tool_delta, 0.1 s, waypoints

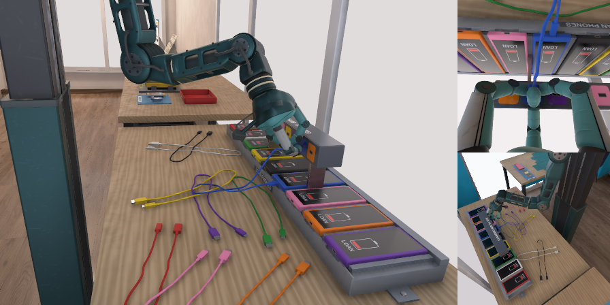R 171 266 738, 61 78 16, 14 -30 94, 12, tips 0 -15 137, 13 8 137, 12 -7 119. Base. Camera 412, 2 36 93, 100 -4 0

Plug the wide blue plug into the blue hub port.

R489506501500498499488t500521483i470487469m499501503 B500500500
